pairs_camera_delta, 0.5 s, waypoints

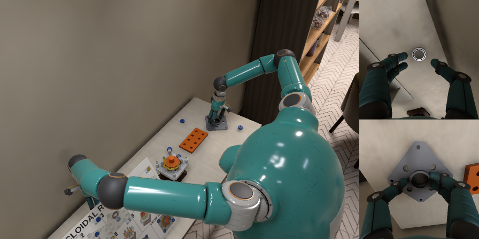R 198 2 1536, 1 73 68, -69 50 -52, 46, tips 0 -33 145, 12 30 147, -12 30 147. L -342 329 1165, 3 73 68, -41 -61 68, 48, tips 0 33 145, 12 -31 147, -12 -32 146. Base. Camera 1082, -2 -73 -69

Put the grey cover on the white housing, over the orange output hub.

R: position x=-1 y=+2 z=+1 rotation rx=-0.4 ry=-0.2 rz=+0.1 grip=-21 thumb thumb_x=+0 thumb_y=+11 thumb_z=-2 index index_x=+0 index_y=-5 index_z=-1 middle middle_x=+0 middle_y=-5 middle_z=-1 | L: position x=+0 y=+0 z=+0 thumb thumb_x=+0 thumb_y=+0 thumb_z=+0 index index_x=+0 index_y=+0 index_z=+0 middle middle_x=+0 middle_y=+0 middle_z=+0 | base forward=+0 left=+0 turn_left=+0.0
